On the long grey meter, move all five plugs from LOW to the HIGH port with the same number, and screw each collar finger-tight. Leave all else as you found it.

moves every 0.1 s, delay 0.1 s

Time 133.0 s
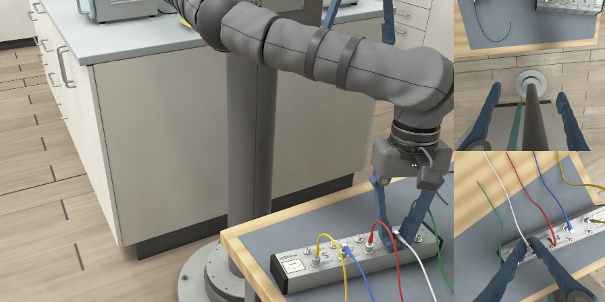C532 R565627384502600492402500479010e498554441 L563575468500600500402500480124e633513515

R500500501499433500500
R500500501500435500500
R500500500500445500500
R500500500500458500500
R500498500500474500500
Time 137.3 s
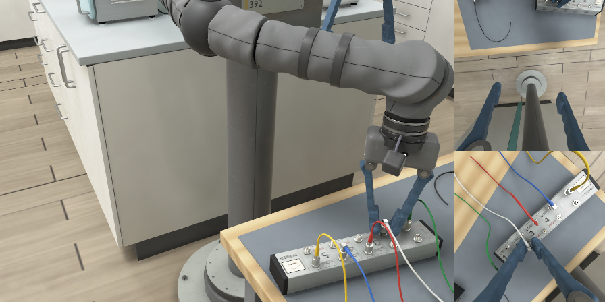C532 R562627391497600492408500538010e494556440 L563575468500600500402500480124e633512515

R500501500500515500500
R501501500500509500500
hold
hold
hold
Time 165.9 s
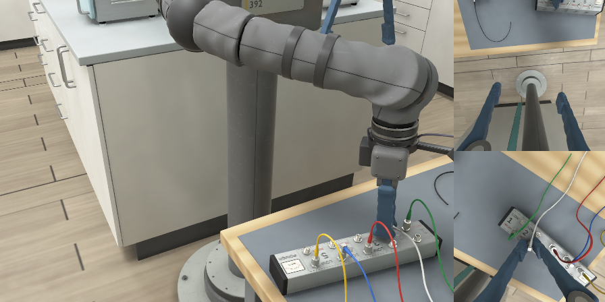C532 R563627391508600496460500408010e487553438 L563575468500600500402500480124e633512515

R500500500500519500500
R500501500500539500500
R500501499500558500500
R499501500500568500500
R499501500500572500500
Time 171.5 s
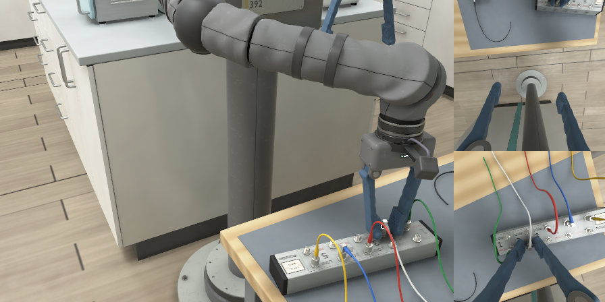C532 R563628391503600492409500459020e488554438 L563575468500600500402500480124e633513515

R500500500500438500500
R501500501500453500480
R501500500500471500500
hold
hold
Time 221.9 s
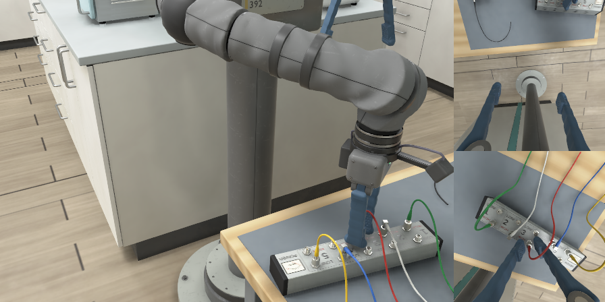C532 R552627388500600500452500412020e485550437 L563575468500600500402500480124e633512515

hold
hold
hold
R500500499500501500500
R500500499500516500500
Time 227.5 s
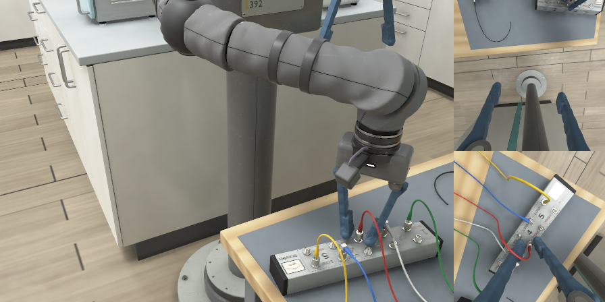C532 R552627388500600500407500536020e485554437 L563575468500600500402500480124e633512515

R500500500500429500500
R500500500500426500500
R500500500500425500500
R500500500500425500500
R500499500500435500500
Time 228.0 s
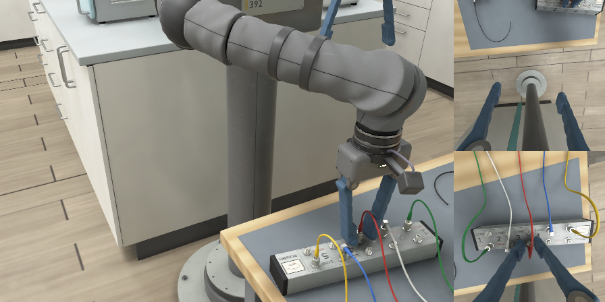C532 R552628388500600500412500453020e485551437 L563575468500600500402500480124e633512515

R500500500500449500480
R500500500500468500500
R500500500500483500500
hold
hold
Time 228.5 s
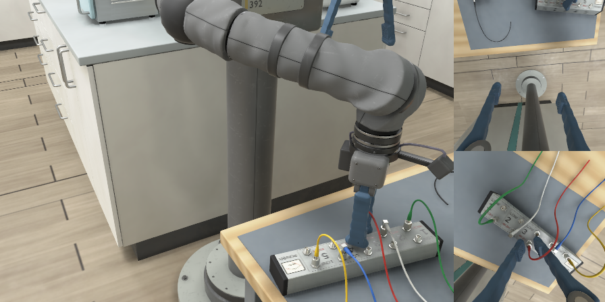C532 R552627388500600500459500409020e485550437 L563575468500600500402500480124e633512515

hold
hold
hold
R500500500500519500500
R500500500500539500500
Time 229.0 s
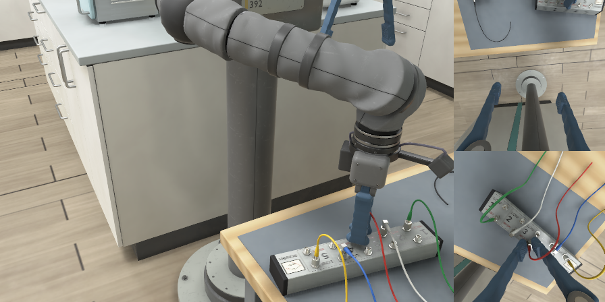C532 R552627388500600500458500409010e485550437 L563575468500600500402500480124e633512515

R500500500500558500500
R500500500500568500500
R500500499500573500500e500510500
R500500499500575500500
R500500499500575500500
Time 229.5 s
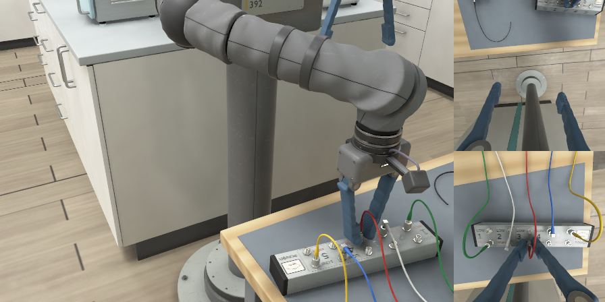C532 R552628388500600500403500474010e485552437 L563575468500600500402500480124e633512515

R500500499500573500500
R500500499500562499500
R500500499500547499510
R500500499500529500500
hold
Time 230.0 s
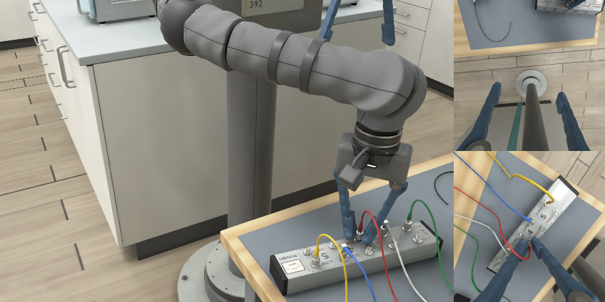C532 R552628388500600500413500550010e485555437 L563575468500600500402500480124e633512515

hold
hold
hold
R500501500500497499500
R500500500500481500500
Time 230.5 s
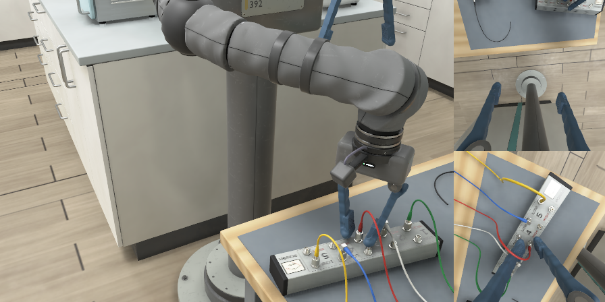C532 R552627388499600500416500554020e485555437 L563575468500600500402500480124e633512515

R500500500500461500500
R500500500500443500500
R500500500500433500500
R500500500500428500500
R500500500500426500500
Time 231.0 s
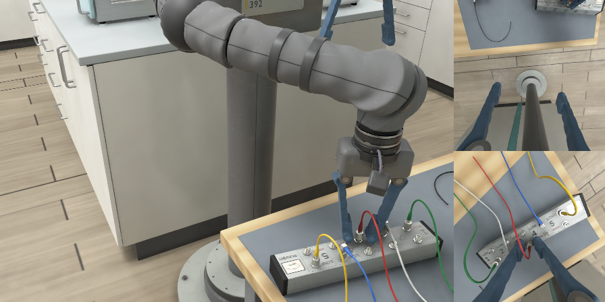C532 R552628388500600500401500488020e485552437 L563575468500600500402500480124e633512515

R500500500500425500500
R500500500500427500500
R500500500500438500500
R500500500500452500480
R500500500500471500500
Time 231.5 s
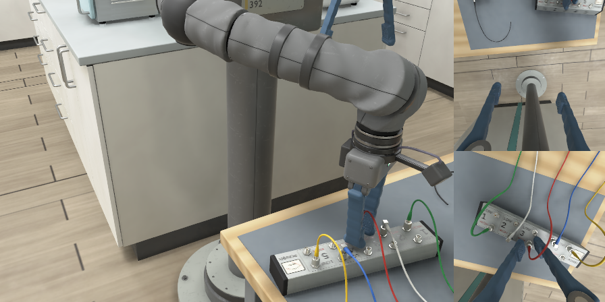C532 R552628388500600500449500414020e485550437 L563575468500600500402500480124e633512515

R500500500500485500500
hold
hold
hold
R500500500500503500500
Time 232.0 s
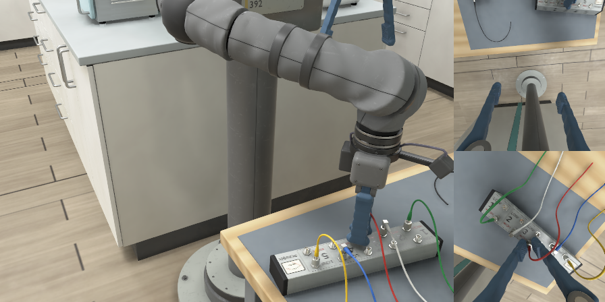C532 R552628388500600500461500408010e485550437 L563575468500600500402500480124e633512515

R500500500500519500500
R500500500500539500500
R500500500500557500500
R500500500500567500500
R500500500500572500500e498510500
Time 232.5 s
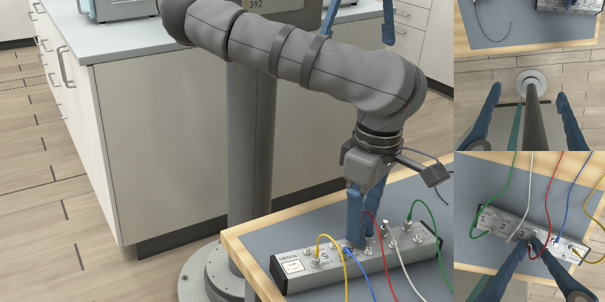C532 R552628388500600500421500438010e485551437 L563575468500600500402500480124e633512515

R500500500500574500500
R500500500500575500500
R500500500500573500500
R500500500500562500500
R500500500500548500510
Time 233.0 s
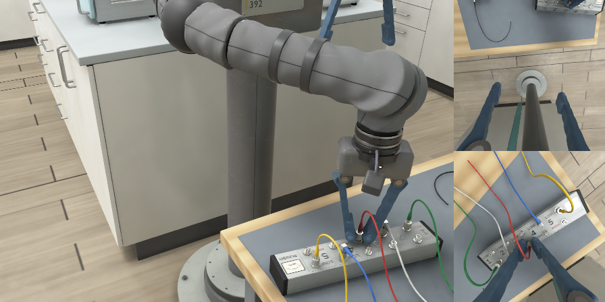C532 R552628388500600500405500531010e485554437 L563575468500600500402500480124e633512515

R500500500500529500500
R500500500500515500500
hold
hold
hold
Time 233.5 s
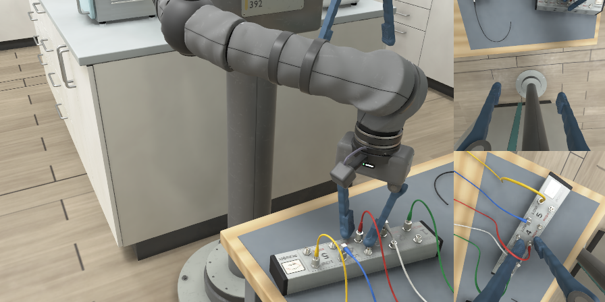C532 R552628388500600500416500554020e485555437 L563575468500600500402500480124e633512515

R500500500500497500500
R500500500500481500500
R500500500500461500500
R500500500500443500500
R500500500500433500500
R500500500500428500500
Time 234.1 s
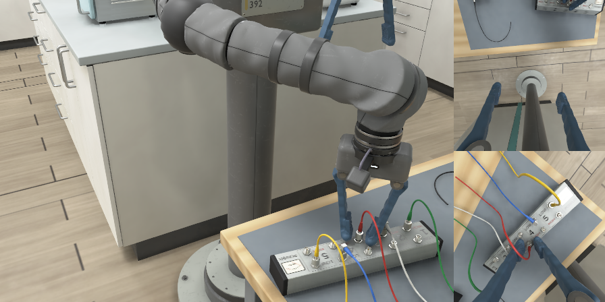C532 R552628388500600500401500517020e485553437 L563575468500600500402500480124e633512515

R500500500500426500500
R500500500500425500500
R500499500500427500500
R500500500500438500500
R500500500500452500480
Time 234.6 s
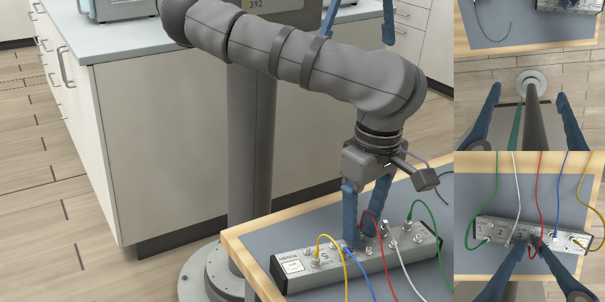C532 R552628388500600500425500433020e485551437 L563575468500600500402500480124e633512515

R500500500500471500500
R500499500500485500500
R500500500
hold
hold
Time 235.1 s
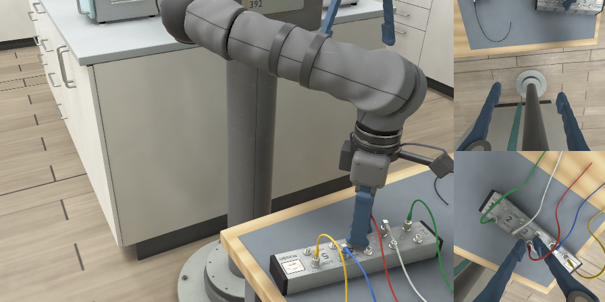C532 R552628388500600500460499408011e485549437 L563575468500600500402500480124e633512515

R500500500500503500500
R500500500500519500500
R500500500500539500500
R500500500500557500500
R500500500500567500500
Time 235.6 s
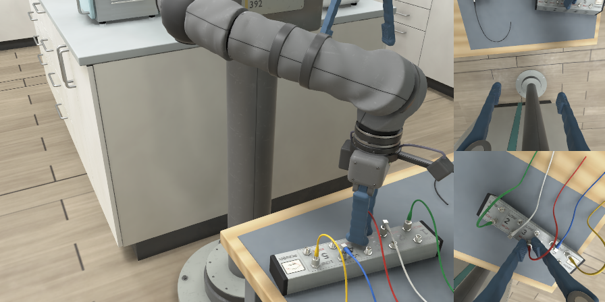C532 R552628388500600500441499420010e485550437 L563575468500600500402500480124e633512515

R500500500500572499500e499510500
R500500500500574499500
R500500500500575499500
R500500500500573500500
R500500500500562500500
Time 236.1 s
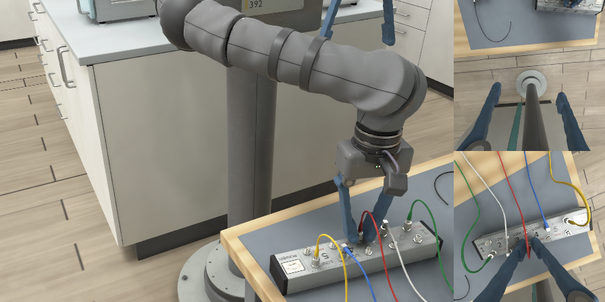C532 R552628388500600500400500504010e485553437 L563575468500600500402500480124e633512515

R500500500500548500510
R500500500500529500500
R500500500500515500500
hold
R500500500500498500500
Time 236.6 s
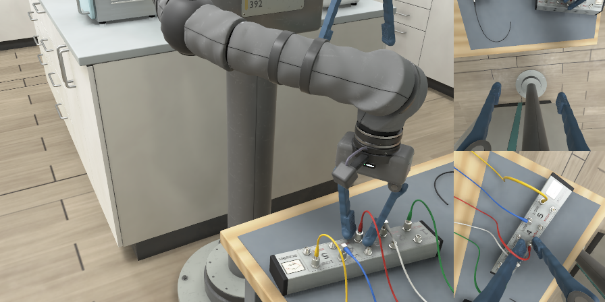C532 R552628388499600500415500553020e485554437 L563575468500600500402500480124e633512515

R500500500500481500500
R500500500500461500500
R500500500500443500500
R500500500500433500500
R500500499500428500500
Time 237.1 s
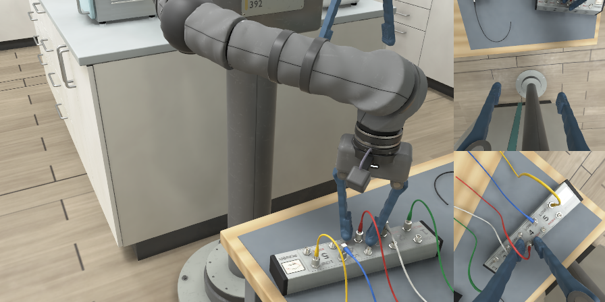C532 R552628388499600500403500525020e485553437 L563575468500600500402500480124e633512515

R500500500500426500500
R500500500500425500500
R500500500500427500500
R500500500500438500500
R500500500500453500480
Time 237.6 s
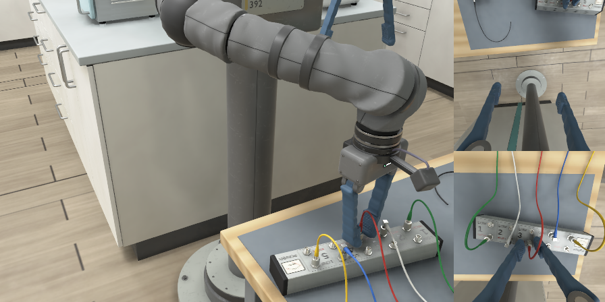C532 R552628388500600500432500427020e485550437 L563575468500600500402500480124e633512515

R500500500500471500500
hold
hold
hold
hold
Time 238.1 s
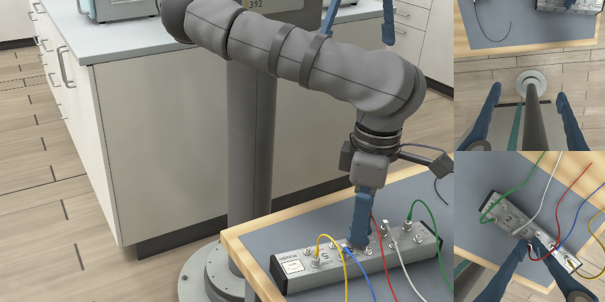C532 R552628388500600500460500408010e485549437 L563575468500600500402500480124e633512515

hold
hold
R500500500500519500500
R500500500500539500500
R500500500500558500500
R500500500500568500500e500509500
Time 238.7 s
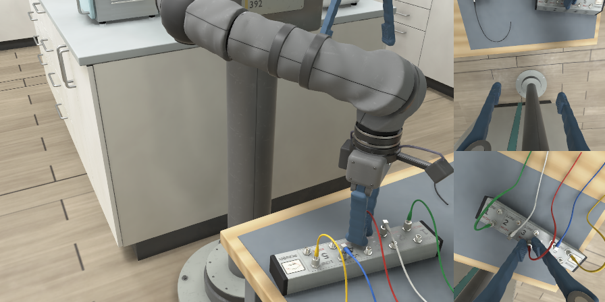C532 R552628388500600500434500425010e485550437 L563575468500600500402500480124e633512515

R500500500500572500500
R500500500500574499500
R500500500500575499500
R500500500500573499500
R500500500500562500500
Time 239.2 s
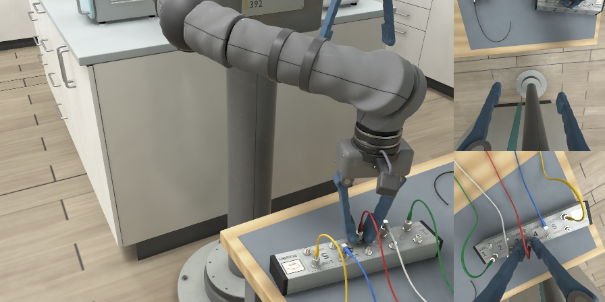C532 R552628388500600500401500514010e484553437 L563575468500600500402500480124e633512515

R500500500500547500510
R500500500500529500500
hold
hold
R500500499500499500500
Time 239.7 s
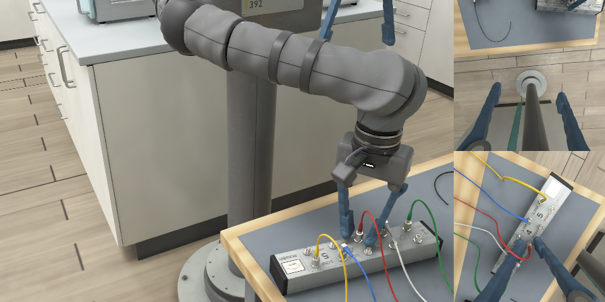C532 R552628388500600500415500553020e485554437 L563575468500600500402500480124e633512515

R500500499500481500500
R500500499500462500500
R500500500500443500500
R500500500500433500500
R500500500500428500500
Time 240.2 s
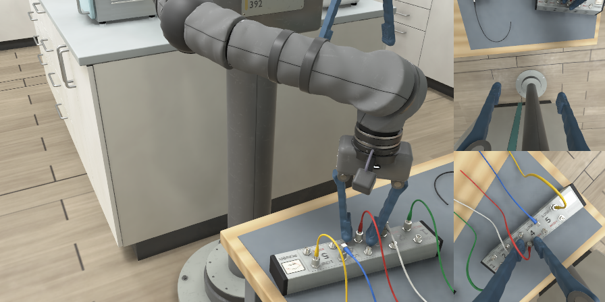C532 R552628388500600500401500516020e485553437 L563575468500600500402500480124e633512515

R500500500500426500500
R500500500500425500500
R500499500500427500500
R500500500500438500500
R500500500500452500480
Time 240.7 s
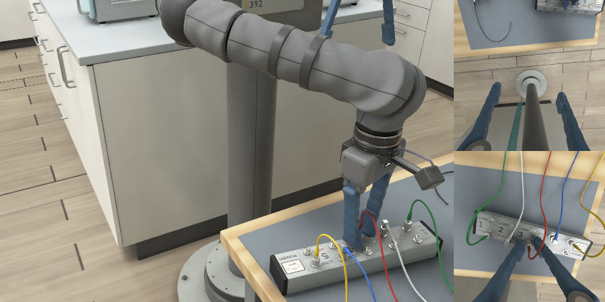C532 R552628388500600500438500421020e485550437 L563575468500600500402500480124e633512515

R500500500500471500500
hold
hold
R501500500500498500500
hold
